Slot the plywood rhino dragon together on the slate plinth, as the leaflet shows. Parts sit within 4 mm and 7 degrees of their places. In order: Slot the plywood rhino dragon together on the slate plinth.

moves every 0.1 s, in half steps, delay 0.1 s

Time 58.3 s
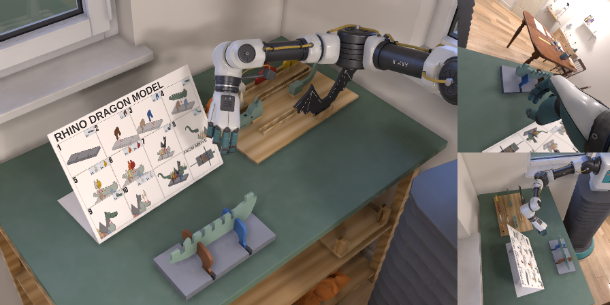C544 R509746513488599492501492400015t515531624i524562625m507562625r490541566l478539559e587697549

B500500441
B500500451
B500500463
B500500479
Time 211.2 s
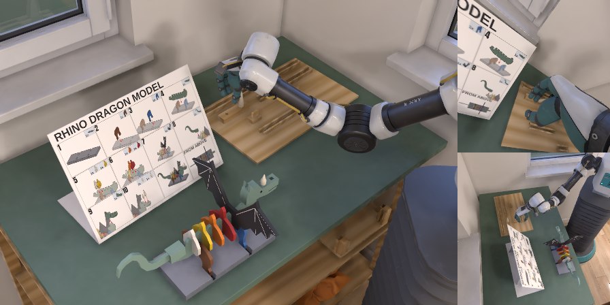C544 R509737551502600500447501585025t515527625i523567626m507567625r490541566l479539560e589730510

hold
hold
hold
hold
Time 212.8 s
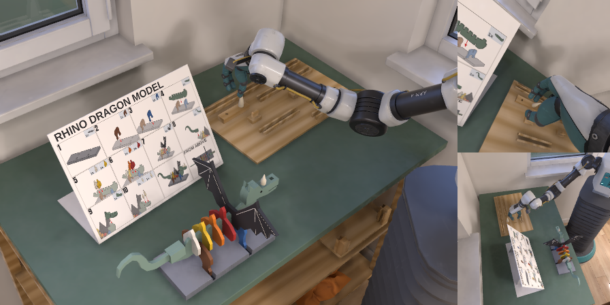C544 R515748572501600500439500579025t515527625i523567626m507567625r490541566l479539560e601728528

R524544586500488503500
R521542576500490503500
R518538560501494502500
R513532541501496502500
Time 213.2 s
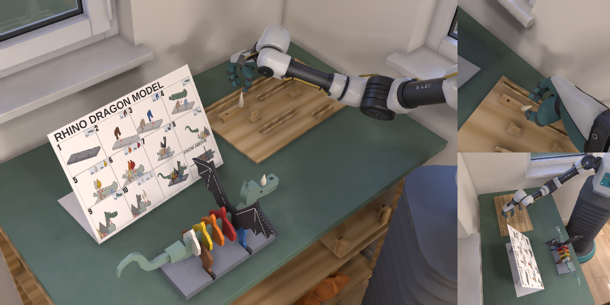C544 R518757587500600500433500575025t515527625i523567626m507567625r490541566l479539560e607725535

R508524522500496500500
R505516509
R501506502
hold
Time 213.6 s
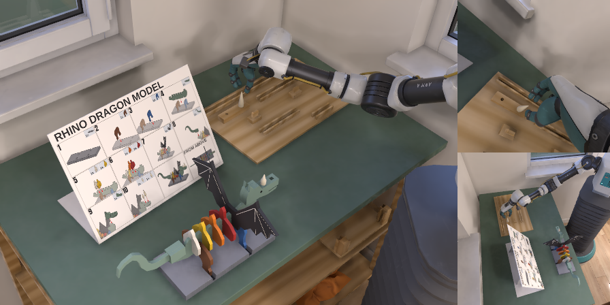C544 R519762592500600500432500573025t515527625i523567626m507567625r490541566l479539560e607724536

hold
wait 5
R502502496
R502510496
R502522499
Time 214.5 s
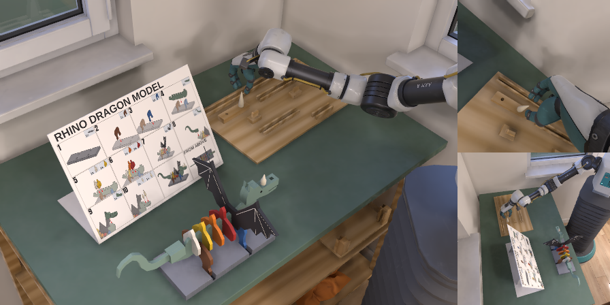C544 R519763592500600500432500573025t515527625i523567626m507567625r490541566l479539560e607724536

R502530499
R502536499501500502500
R503538497
R503534497
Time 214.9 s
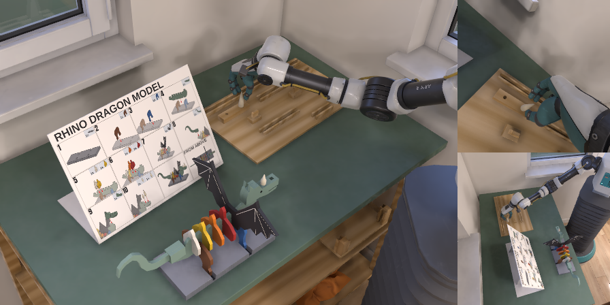C544 R519770592500600500432500573025t515527625i523567626m507567625r490541566l479539560e607726534

R503526497
R502514499
R502508499
hold
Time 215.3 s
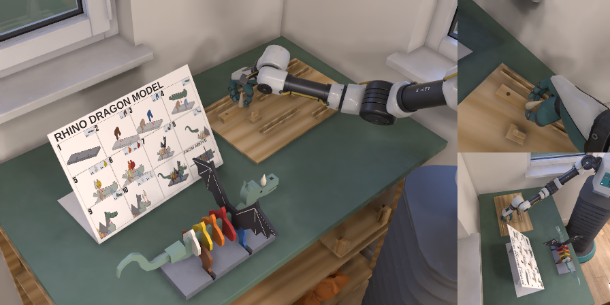C544 R519776592500600500432500573025t515527625i523567626m507567625r490541566l479539560e606727532

hold
hold
Rt500507500i500493500m500495500
hold
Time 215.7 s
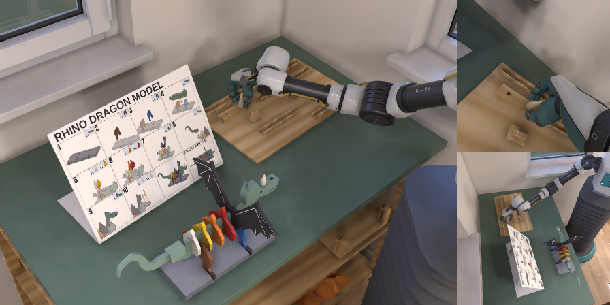C544 R519777592500600500432500573025t515527625i523567626m507567625r490541566l479539560e606727532

Rt500507500i500492499m500495500
Rt500506499i500492499m500495500
Rt500501500m500495500
Rt500503499i500499499m500499499
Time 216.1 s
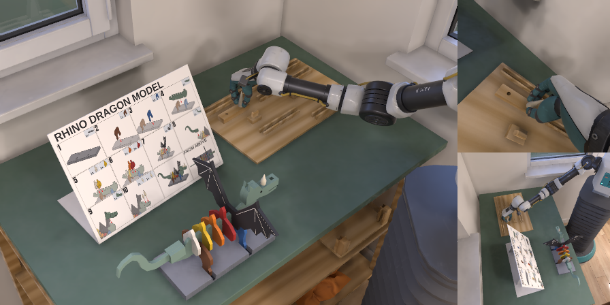C544 R519777592500600500432500573011t515533625i524557626m507560626r490541566l479539560e606727532

Rt501505498i500500499m500499499r500500499l500500499
Rr500500498l500500498
hold
Ri499498499r500500498l500500498
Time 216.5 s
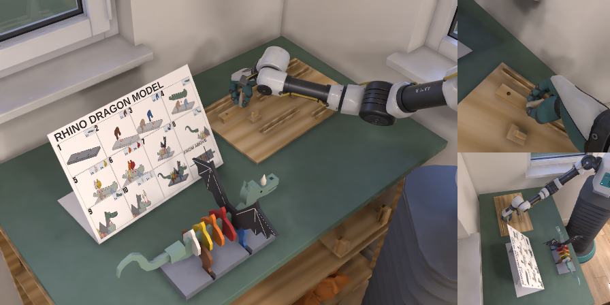C544 R519777592500600500432500573010t515534624i524558625m507561626r490541564l479539558e606727532

hold
hold
R502488496
R502478496
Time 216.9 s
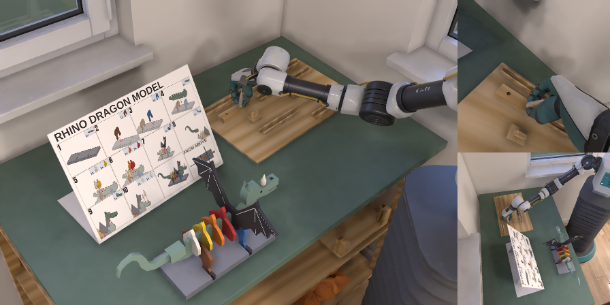C544 R519776592500600500432500573010t515534624i524558625m507561626r490541563l478539557e606727532

R502466499
R502456499
R500444490
R497438474
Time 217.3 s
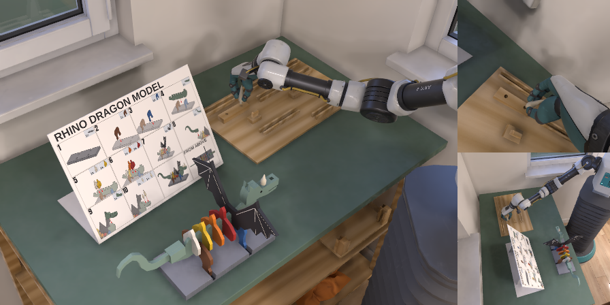C544 R519770592499600500432499573010t515534624i524558625m507561626r490541563l478539557e607726534

R491436451500502500500
R484438427500504500500
R479448408498506501500
R477458400498506501500
